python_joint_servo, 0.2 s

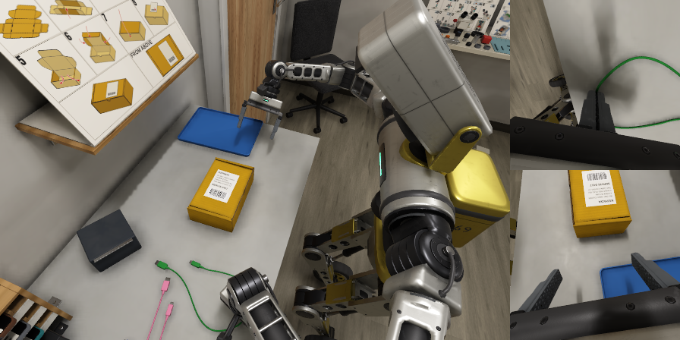R joints 60 64 -54 101 -75 74 -63, 461 -229 135, 14 57 -81, 98 1 18, 110. L joints 105 78 -123 123 -98 73 -71, 336 327 33, 0 0 -100, 89 -45 0, 2. Torso joints 383. Base. Camera 301 491 770, 14 -64 -75, -96 -26 5
right.servo_j([1.050, 1.118, -0.949, 1.766, -1.317, 1.300, -1.098])
right.gripper.move(0.110)
left.servo_j([1.838, 1.356, -2.145, 2.153, -1.703, 1.281, -1.240])
left.gripper.move(0.002)
torso.move(0.383)
base.move(0.000, 0.000, 0.000)

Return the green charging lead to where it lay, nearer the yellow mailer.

left.servo_j([1.803, 1.258, -2.118, 2.215, -1.716, 1.271, -0.897])
left.gripper.move(0.000)
